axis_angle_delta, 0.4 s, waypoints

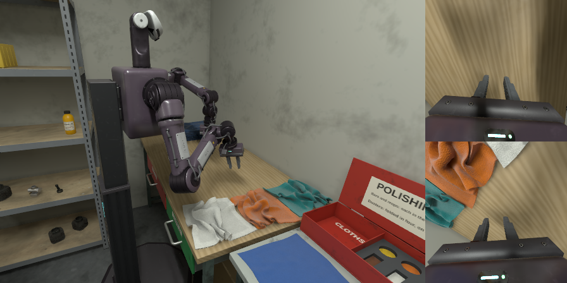R 422 -201 955, 30 4 -95, -66 73 -18, 32. L 432 68 971, 0 1 -100, -89 46 1, 33. Base. Camera -202 -978 1441, 50 79 -34, 85 -52 3

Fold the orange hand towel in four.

right position: 0.0 0.1 0.0; rotation: -0.99 0.15 0.07 0.2
left position: 0.0 0.1 0.0; rotation: -0.98 0.17 0.05 0.2
base: -3.1 -7.2 -4.5
